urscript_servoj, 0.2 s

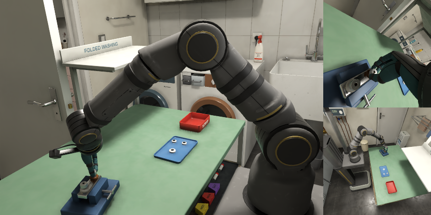R joints -22 33 2 96 -50 50 105, 537 101 85, 0 0 -100, 66 -75 0, 12, tips 13 25 105, 20 50 105, 5 50 105. Torso joints 581. Base. Camera 35 534 512, 48 -80 -36, -87 -49 -6
servoj([-0.3853, 0.5810, 0.0275, 1.6745, -0.8691, 0.8766, 1.8329])
rq_move(218)
set_thumb([0.013, 0.025, 0.105])
set_index([0.020, 0.050, 0.105])
set_middle([0.005, 0.050, 0.105])
set_torso([0.581])
set_base([0.000, 0.000, 0.0000])

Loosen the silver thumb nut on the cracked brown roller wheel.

servoj([-0.1986, 0.4325, 0.0977, 1.9147, -1.0081, 0.3720, 1.3443])
rq_move(255)
set_thumb([0.014, 0.037, 0.102])
set_index([0.019, 0.044, 0.104])
set_middle([0.005, 0.046, 0.104])
set_base([0.000, 0.000, 0.0003])
